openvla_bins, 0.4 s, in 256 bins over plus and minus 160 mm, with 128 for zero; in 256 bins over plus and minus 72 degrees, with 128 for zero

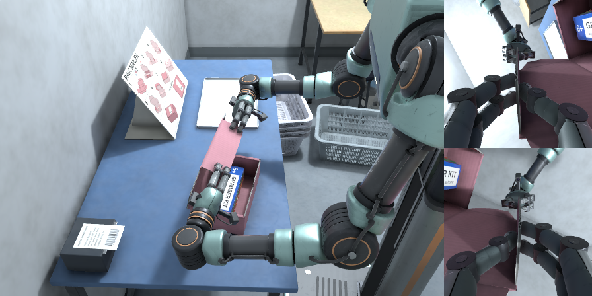R 38 -55 1090, -24 64 -73, 44 -60 -67, 0, tips 0 -7 144, 12 8 146, -12 6 146. L -7 61 956, 25 -63 73, -44 60 67, 0, tips 0 7 145, 12 -8 146, -12 -5 147. Base. Camera 877, -2 -76 -65

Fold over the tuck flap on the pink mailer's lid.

111 107 116 110 176 74 0 128 128 128 128 128 128 128 128 128 112 107 115 110 175 74 0 128 128 128 128 128 128 128 128 128 128 128 128
